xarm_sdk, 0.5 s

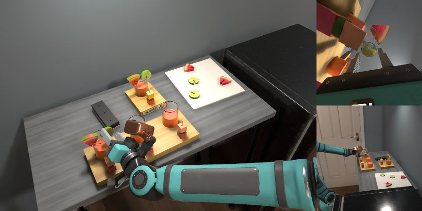R 464 352 993, 94 31 -9, -15 67 73, 50. Base. Camera -83 330 1625, 69 -18 -70, -29 -96 -5
arm.set_servo_cartesian([463.9, 352.1, 993.0, 97.4, 42.9, 113.4])
arm.set_gripper_position(389)
base.move(0.0, 0.0, 0.0)

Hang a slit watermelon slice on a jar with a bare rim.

arm.set_servo_cartesian([441.7, 325.4, 1047.3, 94.2, 41.0, 119.2])
base.move(-0.2, 0.0, 0.0)
